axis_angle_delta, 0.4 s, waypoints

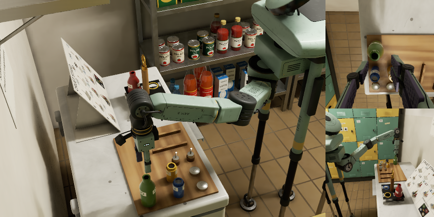R 795 263 199, 0 -1 -100, 0 -100 1, 45. Camera 982 1162 1181, -21 -74 -64, -95 31 -4

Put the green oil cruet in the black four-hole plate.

position: 0.3 1.2 -2.1; rotation: 0.91 -0.42 -0.02 0.7
